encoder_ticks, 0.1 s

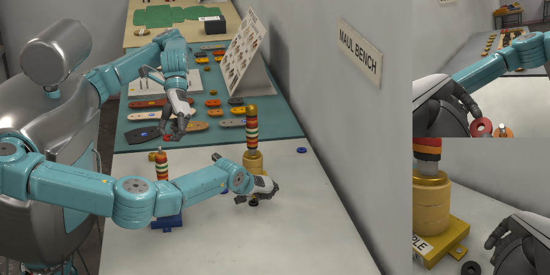R joints 90 3 -90 61 83 -37 37, 604 141 19, -23 44 -87, 87 49 1, 32, tips 16 14 108, 16 79 108, 6 43 74. L joints 123 55 -89 130 106 -49 48, 393 56 231, -31 -39 -87, -77 64 -2, 14, tips 17 -26 107, 17 -66 108, 7 -45 63. Torso joints 193. Base. Camera 844 -1277 902, -23 87 -43, 97 23 -5
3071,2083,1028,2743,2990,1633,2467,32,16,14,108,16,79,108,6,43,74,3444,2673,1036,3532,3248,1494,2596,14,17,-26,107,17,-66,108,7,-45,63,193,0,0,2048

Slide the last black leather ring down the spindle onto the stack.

3064,2078,1026,2737,2986,1638,2467,25,16,19,106,17,74,107,6,44,73,3449,2663,1035,3543,3233,1500,2624,0,16,-28,105,18,-60,106,7,-45,64,193,0,0,2048
